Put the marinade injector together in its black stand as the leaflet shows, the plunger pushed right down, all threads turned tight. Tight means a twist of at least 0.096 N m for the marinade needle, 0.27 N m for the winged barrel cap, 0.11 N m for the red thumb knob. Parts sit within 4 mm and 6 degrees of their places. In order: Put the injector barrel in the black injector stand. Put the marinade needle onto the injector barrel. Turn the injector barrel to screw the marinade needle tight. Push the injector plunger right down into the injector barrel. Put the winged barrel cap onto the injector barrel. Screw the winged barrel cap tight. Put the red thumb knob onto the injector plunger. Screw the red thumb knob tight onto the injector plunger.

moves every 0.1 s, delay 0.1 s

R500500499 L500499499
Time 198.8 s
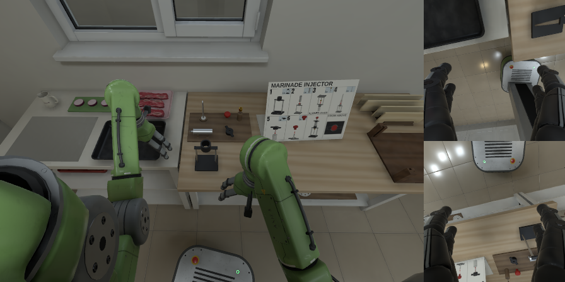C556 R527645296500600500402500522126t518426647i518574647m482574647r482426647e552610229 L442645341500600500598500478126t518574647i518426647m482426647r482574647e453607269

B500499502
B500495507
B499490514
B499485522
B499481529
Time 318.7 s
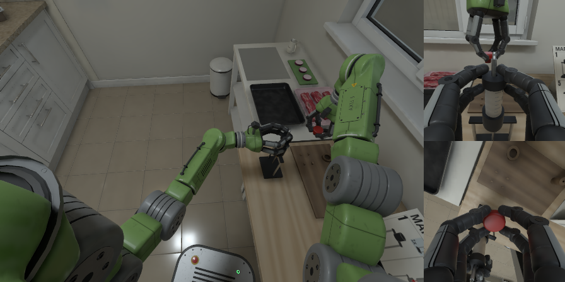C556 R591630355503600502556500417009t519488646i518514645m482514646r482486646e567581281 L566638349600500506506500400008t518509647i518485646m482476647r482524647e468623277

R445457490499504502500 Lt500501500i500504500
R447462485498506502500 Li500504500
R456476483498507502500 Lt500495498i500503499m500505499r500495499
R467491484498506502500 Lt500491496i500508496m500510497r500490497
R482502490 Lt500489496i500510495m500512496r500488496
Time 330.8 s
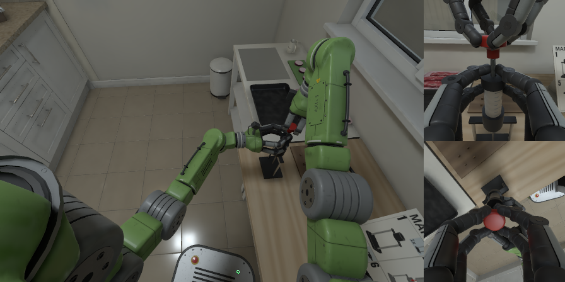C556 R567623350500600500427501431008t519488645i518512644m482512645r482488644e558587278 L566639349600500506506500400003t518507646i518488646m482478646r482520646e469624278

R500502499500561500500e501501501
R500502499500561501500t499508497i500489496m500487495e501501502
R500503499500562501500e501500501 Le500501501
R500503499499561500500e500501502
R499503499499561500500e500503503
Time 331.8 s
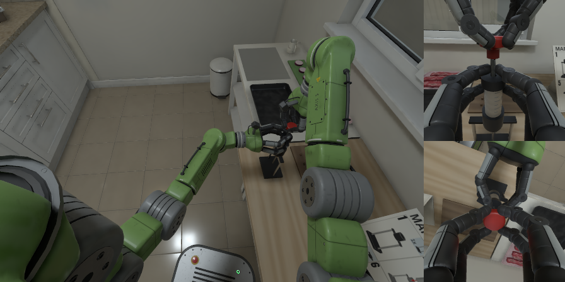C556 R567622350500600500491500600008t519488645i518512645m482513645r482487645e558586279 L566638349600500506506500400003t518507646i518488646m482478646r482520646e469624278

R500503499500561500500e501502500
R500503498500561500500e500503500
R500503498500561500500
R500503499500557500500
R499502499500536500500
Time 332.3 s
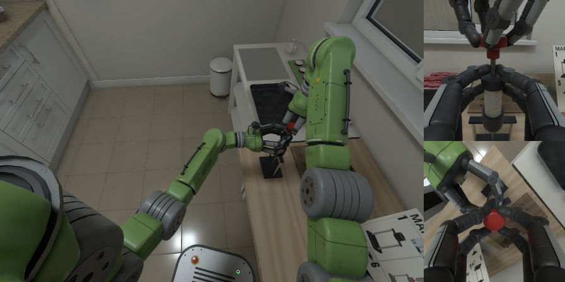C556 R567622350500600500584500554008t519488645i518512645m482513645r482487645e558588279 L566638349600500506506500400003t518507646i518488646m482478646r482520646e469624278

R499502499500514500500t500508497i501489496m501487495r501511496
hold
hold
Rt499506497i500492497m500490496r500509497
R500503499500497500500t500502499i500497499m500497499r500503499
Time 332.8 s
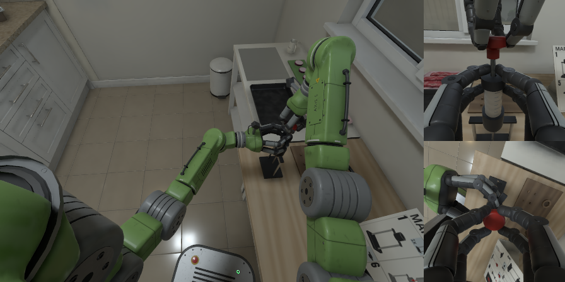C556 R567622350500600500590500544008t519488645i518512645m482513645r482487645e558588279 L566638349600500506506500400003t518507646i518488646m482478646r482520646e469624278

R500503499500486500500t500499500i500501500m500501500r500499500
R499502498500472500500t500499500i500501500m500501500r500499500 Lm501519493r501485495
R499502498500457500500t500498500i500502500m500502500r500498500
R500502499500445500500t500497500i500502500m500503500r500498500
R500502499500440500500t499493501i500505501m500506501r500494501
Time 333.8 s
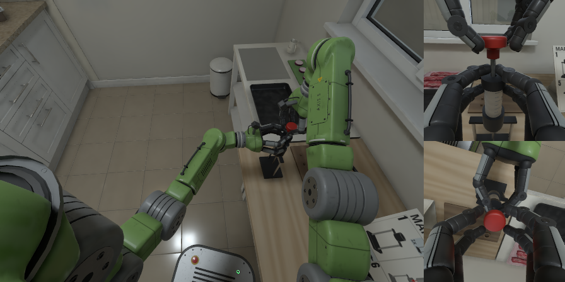C556 R567623350500600500446500584029t518478647i518523646m482522647r482477646e558584277 L566638349600500506506500400003t518507646i518488646m482478646r482520646e469624278

R500499499500440500500i500499500
R500499499500440500500
R499499499500440500500
R499499499500440500500
R499498499501440500500
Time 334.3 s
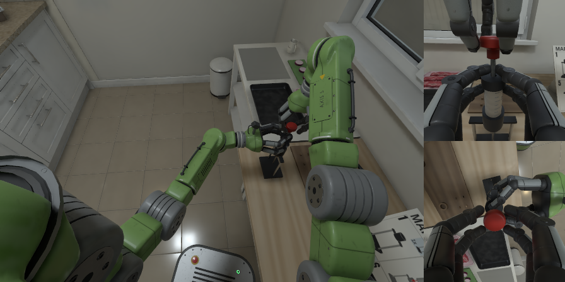C556 R567622350500600500402500479028t519478647i518522647m482522647r482478646e557578276 L566638349600500506506500400003t518507646i518488646m482478646r482520646e469624278

R500498499501440500500
R500499498500440499500
R500499499500441499500
R499499499500440500500
R499499499500440500500
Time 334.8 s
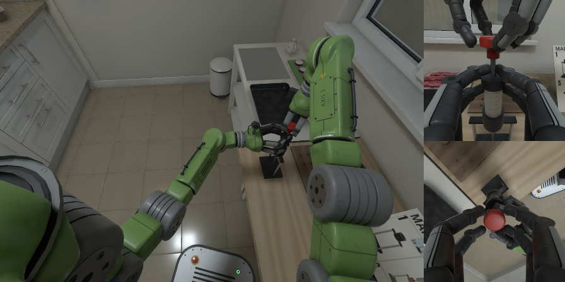C556 R567622350500600500475500403028t519478647i518522647m482522647r482478646e557577275 L566638349600500506506500400003t518507646i518488646m482478646r482520646e469624278

R500499498500440500500
R500499498500440500500
R500499499500441500500 Li501515494m501518494r501485495
R499499499501440500500
R499499499501440500500
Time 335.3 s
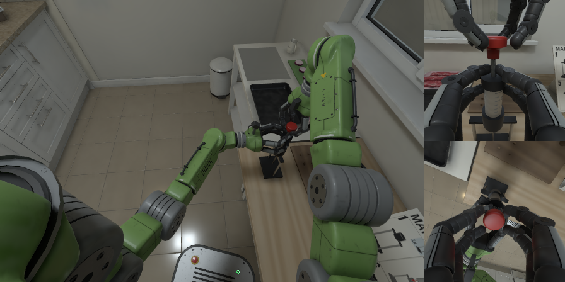C556 R567622350500600500567500426028t519478647i518522647m482522647r482478646e557578275 L566638349600500506506500400003t518507646i518488646m482478646r482520646e469624278

R500499499500440500500
R500498499500440500500
R500499499500444500500
R499499499500464500500
R499499499
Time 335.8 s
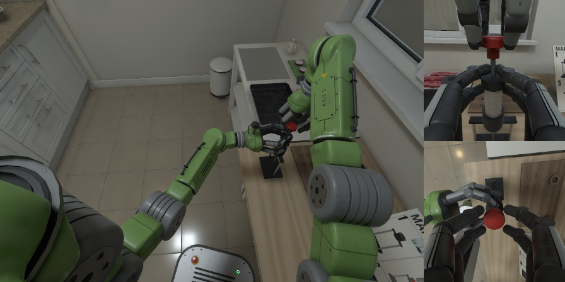C556 R567621350500600500599500513028t519478647i518522647m482522647r482478646e557577275 L566638349600500506506500400003t518507646i518488646m482478646r482520646e469624278

R500499499500498500500 Lt500487494i501515494m501519494r501485495
hold
hold
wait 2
R499500499500501500500t500505500i500495500m500495500r500504500
hold
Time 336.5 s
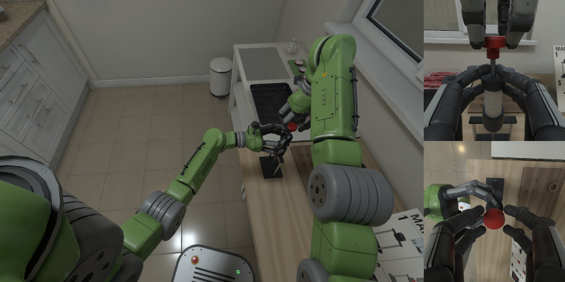C556 R567621350500600500599500514026t519479647i518521647m482521647r482478646e557577276 L566638349600500506506500400003t518507646i518488646m482478646r482520646e469624278

R499499499500502500500t500506500i500495500m500495500r500504500
Rt500505500i500495500m500495500r500504500
R500499499500502500500t500503500r500504500
R500500498500503500500i500498499m500498499r500501500
R500501498500510500500t500506497i500492496m500491496r500507497
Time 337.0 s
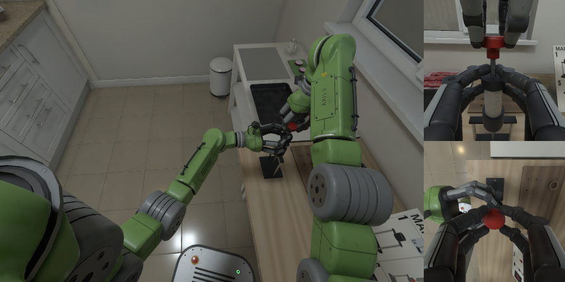C556 R567621350500600500599500510014t519485647i518515647m482515647r482484646e557577276 L566638349600500506506500400003t518507646i518488646m482478646r482520646e469624278

R499502499500520500500t500509496i500489495m500488495r500510496
R499503499500537500500t500507497i500492497m500491497r500508497
R499503499500552500500t500507497i500492497m500491497
R499503499500559500500t500508497i500490497m500489496r500509497
R500503499500560500500t500509496i500488496m500488495r500510496 Lt499487493i501516493m501519493r501485495
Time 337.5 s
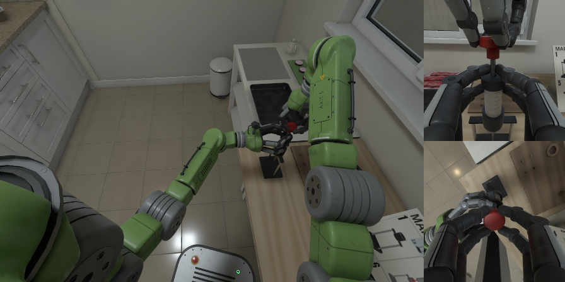C556 R567622350500600501574500433009t519487646i518513645m482512645r482487645e558582277 L566638349600500506506500400003t518507646i518488646m482478646r482520646e469624278

R500503499500561500500t499510496i500487495m500487495r500512495
R500503499500561500500
R499503499499561500500i500489496r500511496e500506503
R499503499499561500500m500488495r500510496e500501502
R499503499500560500500e500502502
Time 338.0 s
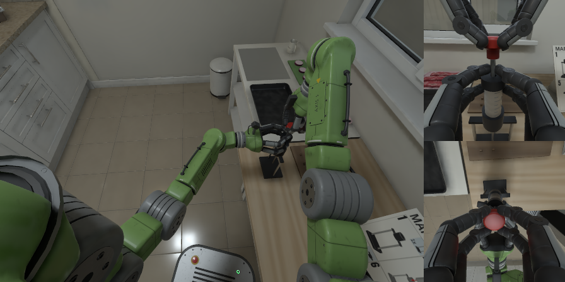C556 R567623350500600500484500401008t519488645i518512645m482512645r482487645e558587278 L566639349600500506506500400002t518506646i518488646m482478646r482520646e469624278

R500503499500560500500e500503502
R500503499500561501500t500508497m500489496e500501502
R500503499500561501500e500501502
R500503499500561500500e500501502
R499503499499560500500e500501502
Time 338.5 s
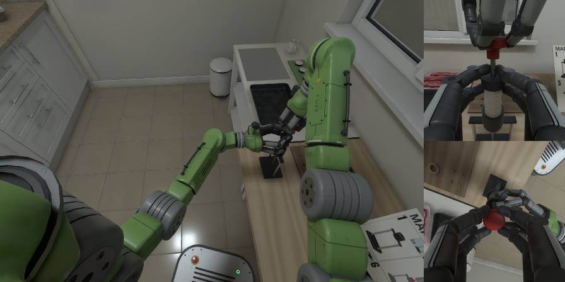C556 R567623350501600500402501481008t519488645i518512645m482512645r482487645e558587278 L566639349600500506506500400003t518507646i518488646m482478646r482520646e469624278

R499503499500560500500e500501502
R500503499500561500500e500502501
R500503499500561501500e501502501
R500503499500561501500e501502502
R500503499500561500500e500502501
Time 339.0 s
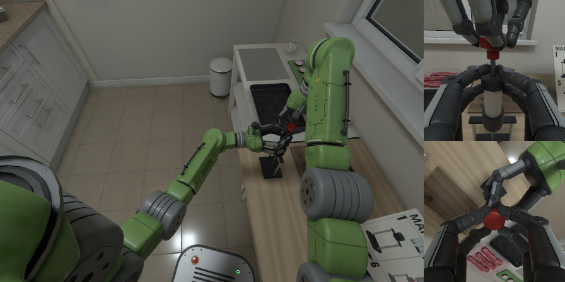C556 R567623350500600500440500580008t519488645i518512645m482512645r482487645e558587279 L566639349600500506506500400002t518507646i518488646m482478646r482520646e469624278

R500503499500561500500e501502501
R500503499500561500500i500490497e500503501
R500503499500561500500e500503501
R499503499500560500500e500502501
R499503498500560500500e500503501
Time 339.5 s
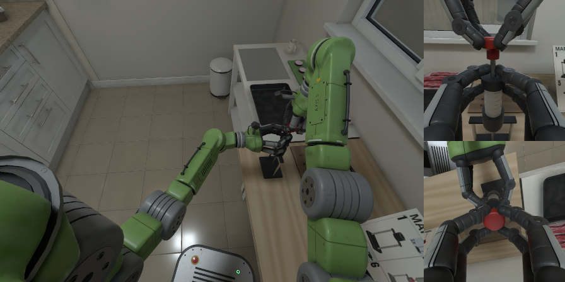C556 R567623350500600500545500590009t519488645i518512645m482512645r482487645e558587279 L566639349600500506506500400002t518506646i518488646m482478646r482520646e469624278

R500503498500561500500
R500503499500557500500i500491496m500490496r500509497
R500503499500536500500r500508497
Rt499507497m501491497
R499503499500502501500i501491497
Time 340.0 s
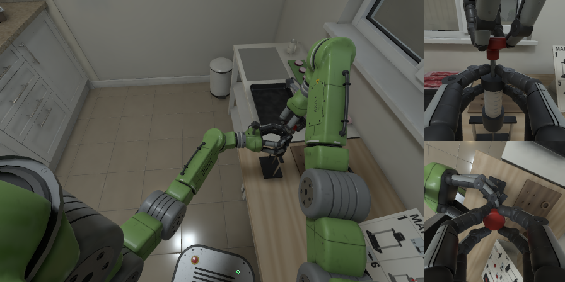C556 R567623350500600500590500544009t519488645i518513645m482512645r482487645e558588279 L566638349600500506506500400002t518507646i518488646m482478646r482520646e469624278

hold
R500503499499500500500t499508497i501490497m501490496r501509497 Lt501488494r500486495
hold
R499503499
Rt500506497i500493497m500492497r500507497
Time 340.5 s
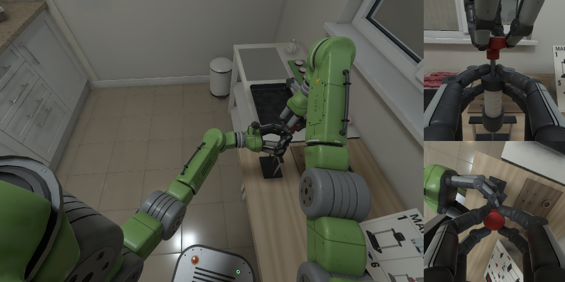C556 R567623350500600500590500543009t519487646i518513645m482512645r482487645e558588279 L566638349600500506506500400002t519507646i518488646m482478646r482520646e469624278

R499503498500499500500t500502499i500498499m500497499r500502499
R500503498500496500500t500499500i500501500m500501500r500499500
R500503499500485500500t500499500i500501500m500501500r500499500
R499503499500472500500t500498500i500502500m500502500r500498500
R499503499500457500500t500497500i500502500m500503500r500498500
R499502499499445500500t499493501i500506501m500507501r500494501
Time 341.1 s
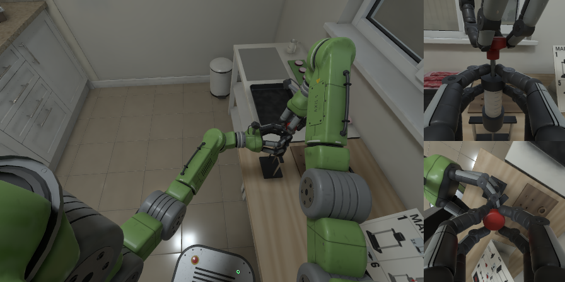C556 R567623350500600500568500574014t519485645i518515645m482514645r482485645e558587278 L566638349600500506506500400002t519507646i518488646m482478646r482520646e469624278

R500501499499440500500t499492501i500507501m500508502r500492502
R500499499500439500500i500507501m500509502e500494499
R500499498501440500500t500498500i500503501m500504501r500497501e500499500
R499498498500440500500m500501500e500500501
R499498499500440500500e500500503
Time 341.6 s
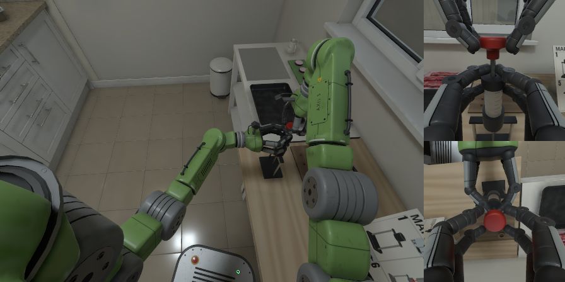C556 R567623350500600500476500597028t518478646i518522647m482523647r482478646e558584277 L566638349600500506506500400003t519507646i518488646m482478646r482520646e469624277

R499499499500440500500
R500499499500440500500
R500499499500440500500
R500499499500440500500
R499499499500440500500
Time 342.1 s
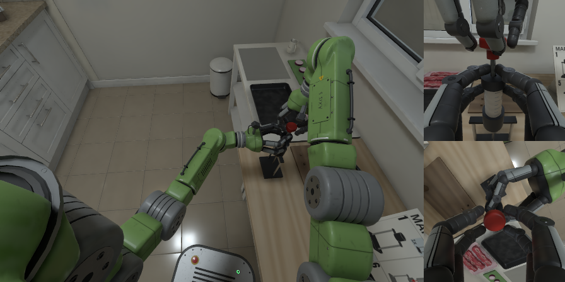C556 R567623350500600500401500511028t518478646i518522647m482523647r482478646e557580276 L566638349600500506506500400003t519507646i518488646m482478646r482520646e469624278

R499498499500440500500
R499499499500440500500
R500499499501440500500
R500499498501440500500
R500499498500441500500
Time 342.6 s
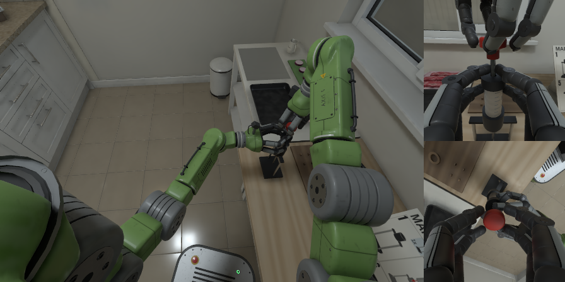C556 R567622350500600500446500416028t518478646i518522647m482523647r482478646e557578275 L566638349600500506506500400003t519507646i518488646m482478646r482520646e469624278

R499499499500441500500
R499499499500440500500
R500499499501439500500
R500498499501439500500
R500498499500440500500
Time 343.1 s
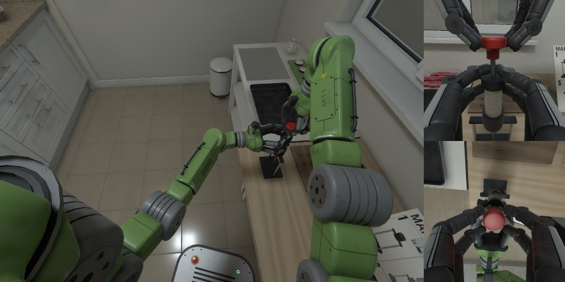C556 R567622350500600500550500414028t518478646i518522647m482523647r482478646e558578275 L566638349600500506506500400003t519507646i518488646m482478646r482520646e469624278

R499499499500440500500
R499499499501440500500
R499499499501440500500
R500499499500444500500
R500499499500464500500
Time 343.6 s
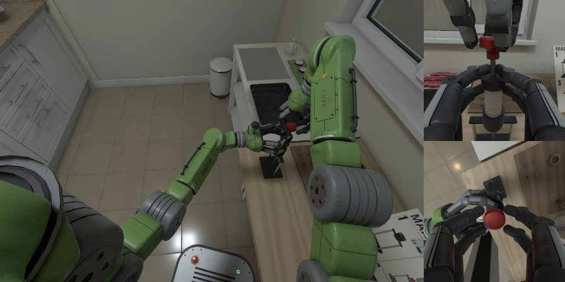C556 R567622350500600500600500504028t518478646i518522647m482523647r482478646e557577275 L566638349600500506506500400003t519507646i518488646m482478646r482520646e469624278

Lt499488494i501517492m501519493r501486495
R500500498500498500500
hold
hold
R499499499500501500500t500502500i500497500m500497500r500502500
